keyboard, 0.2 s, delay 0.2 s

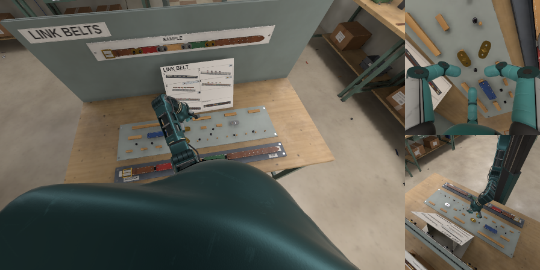R -109 724 445, 0 100 0, -77 0 -64, 48, tips 0 -32 137, 28 16 137, -28 16 136. Base. Head 19 62. Camera 833, 0 89 46, 100 0 0

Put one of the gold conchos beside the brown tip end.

> w4 x1
